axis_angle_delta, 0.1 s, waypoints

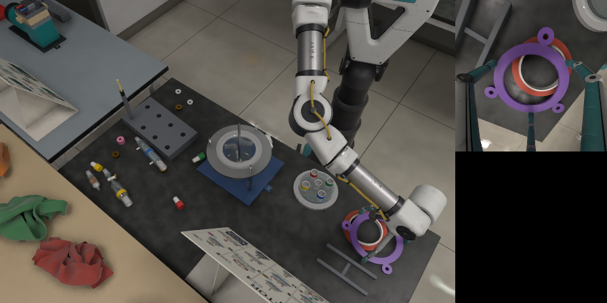R 451 166 18, -6 -10 -99, -94 34 2, 167, tips 0 -88 199, 78 45 200, -79 46 200. Base. Camera 988 -135 1130, -53 -19 -82, -30 95 -2

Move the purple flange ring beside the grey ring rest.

position: 0.0 0.1 0.1; rotation: -0.35 0.29 0.89 0.6; gripper: 12.8; thumb: 0.0 2.0 0.3; index: -2.3 -1.3 0.5; middle: 2.4 -1.4 0.5
base: 0.0 0.0 0.0
